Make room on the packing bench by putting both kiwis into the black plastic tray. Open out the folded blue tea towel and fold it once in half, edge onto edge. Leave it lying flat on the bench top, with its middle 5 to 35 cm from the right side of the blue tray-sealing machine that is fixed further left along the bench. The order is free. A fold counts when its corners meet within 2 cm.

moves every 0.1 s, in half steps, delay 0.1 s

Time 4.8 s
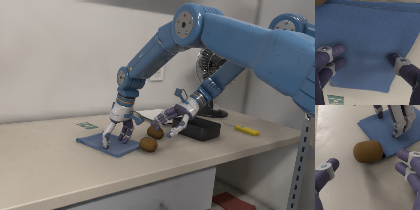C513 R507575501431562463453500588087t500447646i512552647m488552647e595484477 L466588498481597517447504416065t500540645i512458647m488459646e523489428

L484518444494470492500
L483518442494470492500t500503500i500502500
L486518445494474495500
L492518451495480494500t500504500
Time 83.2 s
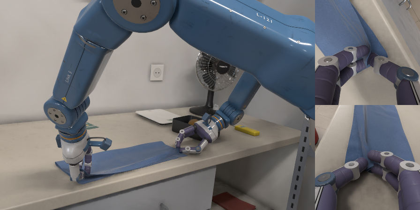C513 R523589496425549457437464568008t500488644i512512646m488515646e599490486 L455587433503586550497550414000t500508644i512492646m488492646e494482353

R507500489490500490500t500487502m500505500 L508492471498502501500t500503500i500497500m500497500
R505502491491500492500t500489502m500500501 L509492463
R505502491492498493500t500489502m500498500 L507494457i500501500m500501500
R506502488492498493500t500490502m500498500 L507492454497502502500
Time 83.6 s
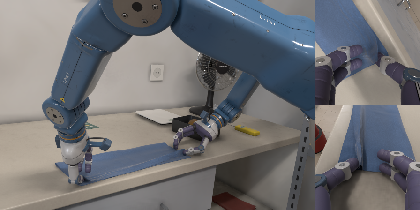C513 R524588496428551453435474571029t500478644i512523647m488526647e600490486 L455587431503586551497551414014t500516645i512485647m488485646e495483349

R506502488495500494500t500491502 L507488454
R507502489496500495500t500495502i500499500 L510482457494502502500
R505500491t500504500i500495499m500496499 L511468466484500499500
R504498492t500510498i500491498m500492498 L510454477476494498500
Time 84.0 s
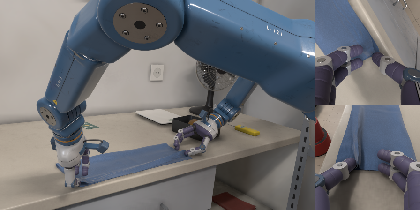C513 R525588495431552450433480572032t500474645i512523647m488524647e600490486 L455586425503587550497550413013t500516645i512485647m488485646e496487340

R504490495t500512496i500491497m500490497 L506448498470488498500
R505478496t500506498i500495499m500494499 L503448513469484496500
R510464497t500499501i500501501m500500501 L504460522471484495500
R515458496t500491503i500509502m500508502 L504470522475482497500
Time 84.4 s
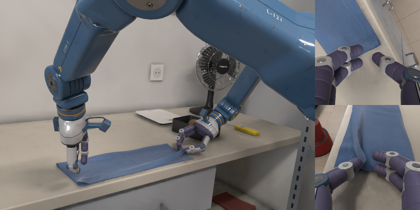C513 R525587495431552450433480572013t500484642i512514644m488516644e600488486 L454577427502595532506532405013t500516645i512485647m488486646e498475351

R511472494 L505484509484488499500
L504492495
R499496493
hold
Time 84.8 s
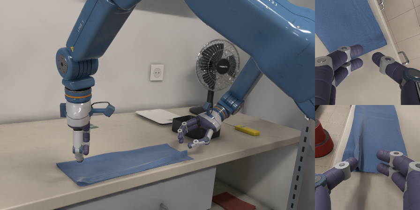C513 R527581495431552450433480572029t500476645i512522646m488522646e601483485 L454573431501598520514520403013t500516645i512485647m488486646e500468365

hold
hold
R503498498
R500498497
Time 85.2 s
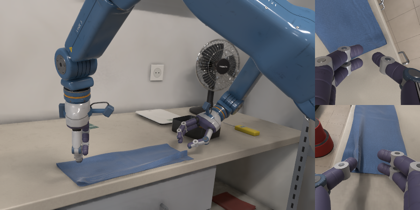C513 R527581495431552450433480572030t500476645i512523646m488523646e601483485 L454573431501598521514520403013t500516645i512485647m488486646e500468365

hold
hold
hold
R498502481492494506500t500504500i500496500m500496500
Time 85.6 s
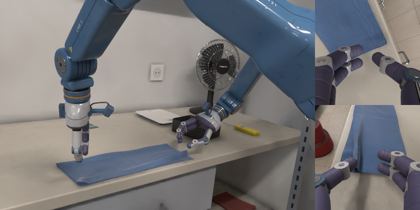C513 R527581495431552450433480572030t500476645i512523646m488523646e601483485 L454573431501598521514520403013t500516645i512485647m488486646e500468365

R492506471487490513500t500506498i500496499m500496499
R493510478491492512500t500504500i500496500m500496500
R497512490501496507500t500507498i500495499m500495499
R501514494t500500501i500499501m500499501
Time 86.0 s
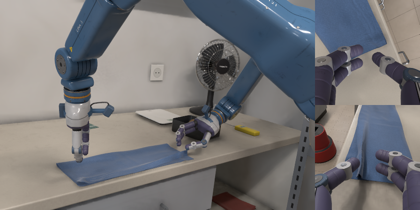C513 R525583492431545444431480570022t500480644i512520646m488520646e600489486 L454573431501598521514520403013t500516645i512485647m488486646e500468365

R502514496t500507498i500495499m500495499
R502516499t500497502i500501501m500501501
R502514499t500497501
R500512497
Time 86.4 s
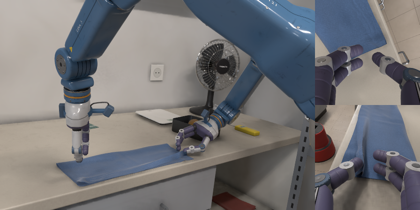C513 R525587492430545444431479569015t500484644i512516646m488516646e600493487 L454573431501598521514521403013t500516645i512485647m488486646e500468365

R502510496
Ri500501500
R502504493m500502500
Rm500501500
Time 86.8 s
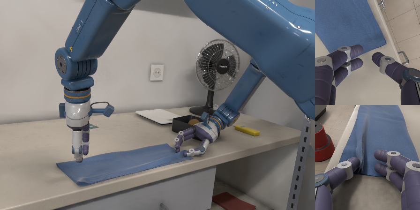C513 R525589492430545444431478569021t500480645i512519647m488519646e600494488 L454573431501598521514521403013t500516645i512485647m488486646e500468365

hold
R502502496m500501501 L505498494497498500500t500506500i500494500m500493500
R504492495 L518504507494486502500t500518500i500482500m500482500
R501478492496500498500 L531512524489474506500t500518500i500481500m500482500
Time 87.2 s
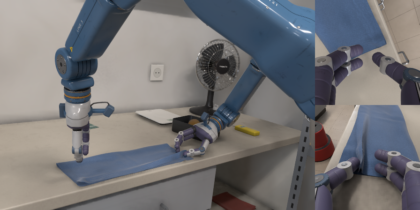C513 R525589492430545444431478569022t500480645i512519647m488519646e600494488 L454573431501598520514520403015t500517645i512485647m488484646e500468365

R495460481489490493500 L539514533486470508500i500486500
R487452464483480488500 L540512535485468509500
R473464440484474492500m500499500 L540512535486468508500m500497500
R460486422488472501500 L539512533488468507500
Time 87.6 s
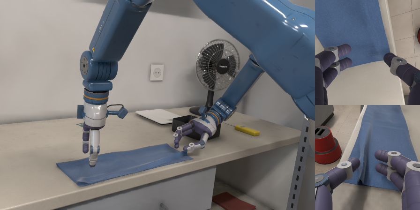C513 R522581487439544434424488564022t500480645i512519647m488520647e597492484 L461577440491599509536511407051t500534645i512466647m488467646e507463386

R452500416494474505500 L537514535488468507500
R453504423495480504500 L534516534488470507500
R466510443495490504500 L533518530489476506500
R483516465 L532520525491480505500
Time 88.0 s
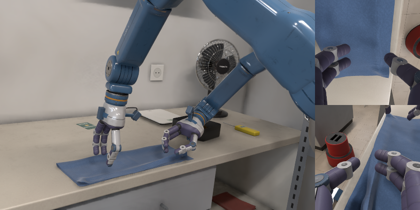C513 R513582473450540423414490551022t500480645i512519647m488519647e591500478 L468580447486599498554506416052t500535645i512466647m488466646e514462400

R495516481 L525526516497488502500
R501512489 L515532509
R504508492 L507528499
R508502497 L502518496500500500500
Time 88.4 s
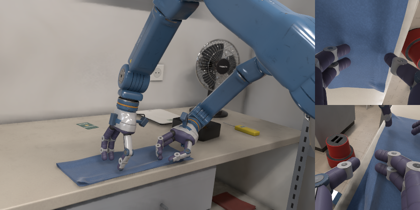C513 R510586468450539422414490550022t500480645i512519647m488519647e589505477 L473586453484598492561504421052t500535645i512466647m488466646e519467411

R516498505 L501508494
R528496514
R530496520
R530496522 Lt500501501
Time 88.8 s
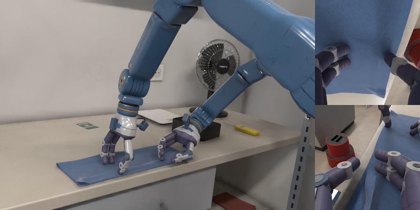C513 R513587471450539423414489550022t500480645i512519647m488519647e591505479 L474588453484598492561504421051t500534645i512466647m488466646e519468412

R530496522500498500500
R529496521 Lt500501501
R526496518
R520496512
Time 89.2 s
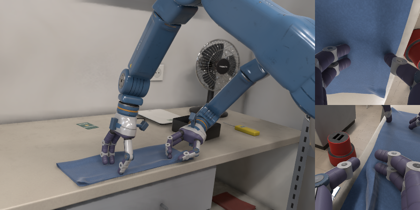C513 R519587477450539422414489550022t500480645i512519647m488519647e594504483 L473588453485598492561503421051t500534645i512466647m488466646e519468412

R511496504
Lt500502500
hold
R502496493
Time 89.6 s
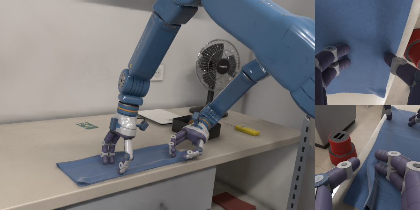C513 R521587479450539422414489550022t500480645i512519647m488519647e595504485 L473588453485598492561503421052t500535645i512466647m488466646e519468412

R504494495501502502500 Lt500502501
R504486499504504505500
R509478505508508507500
R518482519512520506500 L501504494
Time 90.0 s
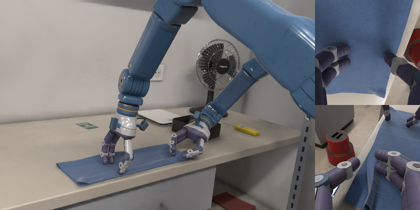C513 R521586480448539424415487551022t500480645i512519647m488519647e595502485 L473588453485598492561503421052t500535645i512466647m488466646e519468412

R524492532514530505500
R524500534511530504500
R519502534508526501500
R505500526504516499500 Lt500503500
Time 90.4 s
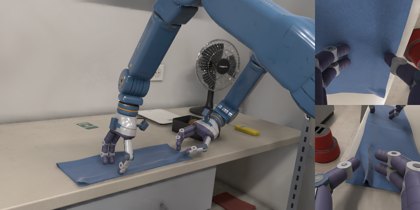C513 R526585488433544440428479566022t500480645i512519647m488519647e598492486 L474588453485598492561503421051t500534646i512466647m488466646e519468412

R496500518
R491500512
R492502509 Lt500503501
R492506506
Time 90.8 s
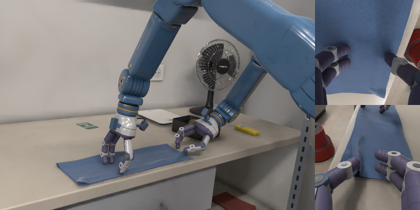C513 R524585493430545444431478569022t500480645i512519647m488519647e600492488 L473588453485598492561503421052t500535645i512466647m488466646e519468412

R494508505
R496510501
R499510498
R502510496
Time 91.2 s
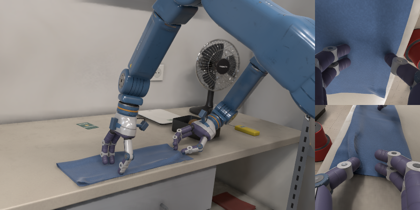C513 R523588495430545444431478569022t500480645i512519647m488519647e600495489 L473588453485598492561503421052t500535646i512466647m488466646e519468412

R504510495
hold
hold
hold
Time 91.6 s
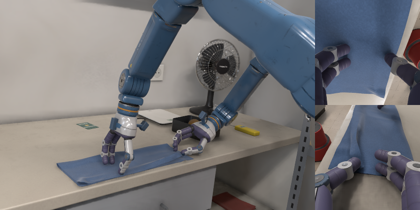C513 R523589495430544444431478569021t500481645i512519647m488520647e600496489 L474588453485598492561503421052t500535646i512466647m488466646e519468412

R502506493498500497500t500492501i500506500m500505500
R502506493496500495500t500482501i500514500m500515499
R504504492496500495500t500479500m500517499
R505504491495500496500t500479500m500517499
R507504489495498496500t500483500
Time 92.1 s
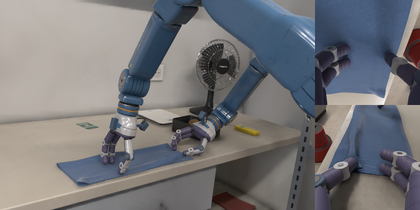C513 R523589495431545444431481570039t500473645i512529647m488529646e600496489 L474588453485598492561503421052t500535646i512466647m488466646e519468412

R507506489496498495500t500487501i500501500m500500501
R507506489m500496501
R507504489499500498500t500496501i500497500m500498501
R507506489499500498500t500512499i500490498m500492499
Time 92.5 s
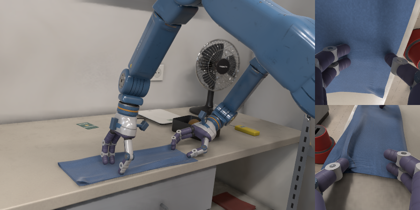C513 R524589494432545442430485570055t500462645i512533647m488536646e600496489 L474588453485598492561503421052t500535646i512466647m488466646e519468412

R505506491500500497500t500524495i500482496m500485497 Lt500502500
R504504492500500497500t500528493i500480495m500480496
Rt500518495
R504504492t500505500i500494500m500488499
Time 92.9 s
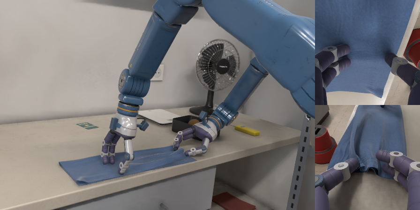C513 R525589493432545442430486571017t500486640i512514643m488526645e600496489 L474588453485598492561503421052t500536645i512466647m488466646e519468412

Rt500497503i500499502m500493500
Rt500494504i500502503m500496501
Rt500495503 Lt500501501
Rt500496502i500502501m500497500
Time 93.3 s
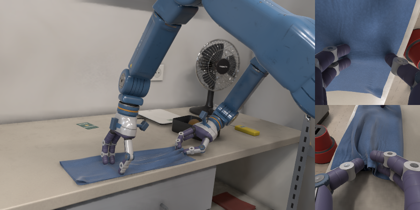C513 R525589493432545442430486570016t500485642i512512645m488523645e600495489 L474588453485598492561503421053t500536645i512466647m488466646e519468412

Rt500497502i500502501m500497501
Rm500498500
Rt500498501i500502501m500498501
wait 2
R501492492t500499500 L500484497t500499500i500502500m500502500
R501478492t500505499i500496499m500494499 L504464502t500488500i500512500m500512500
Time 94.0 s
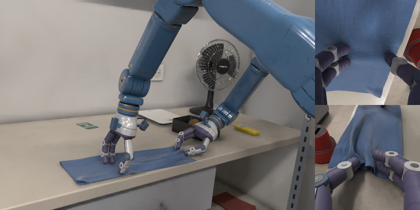C513 R525588493432545442430486570021t500481645i512515646m488523646e600495489 L474588453485598492561503421052t500535646i512466647m488466646e519468412

R502466493t500513495i500490496m500488496 L524458527505500496500i500512500
R508462497500498503500t500521491i500484493m500483494 L549462550507500489500t500487500i500512500m500512500
R517472499507498509500t500515493i500487495m500487496 L560466565509500485500t500489500i500511500m500511500
R524488502515500516500t500492505i500508504m500502503 L564470572511500484500t500491497i500507498m500506498
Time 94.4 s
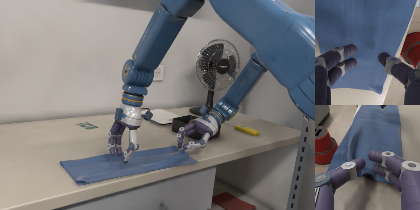C513 R526582493432545442430485570000t500495639i512504642m488510642e601489488 L480580461489599495562503421027t500522646i512478647m488478646e526463415

R524494502520500520500t500495504i500503503m500504503 L562476571512502486500t500495500i500504500m500504500
R524496499522500521500t500489506i500510504m500507504 L561482566512502486500t500494498i500504499m500504499
R523494497522500521500 L563492562511500489500t500487495i500510497m500510497
R524494499520500520500t500495502 L563502558514500492500t500498500i500502500m500501500
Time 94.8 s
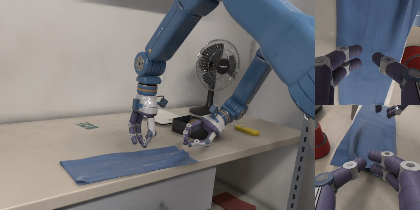C513 R530581494426543448433467567004t500489643i512509645m488512645e603485488 L492576474498600502561502421014t500515645i512484646m488484646e533463420

R524494499520500520500 L560506555515502493500t500504502i500499501m500499501
R516496498 L536504533
R506498495504500505500
hold
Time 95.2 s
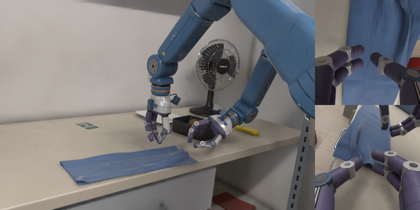C513 R534581495421540453439451562013t500484645i512514647m488514646e606483490 L502577486502600509561506421010t500514645i512487646m488486646e540465426

hold
L505498496502500499500
hold
hold
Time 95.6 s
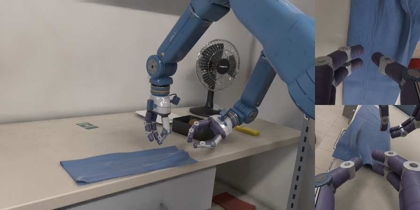C513 R534581495421540454439451562013t500484645i512514647m488514646e606483490 L502577486503599510561506421012t500515645i512486646m488486646e540465425

hold
R504498505 L522510516503500498500
R507500512499500498500 L540520535506500495500
R509502518498500497500 L549524543508502494500
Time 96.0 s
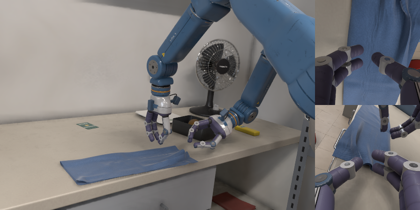C513 R534581496421540454439451562013t500484645i512514647m488515646e607484491 L505579488504599511562506421012t500515645i512486646m488486646e542468428

R508500519 L549524543508502494500
R506500518497500500500 L536526530506502495500
R505500514497500500500 L523528513
R504500505499498498500 L514524505
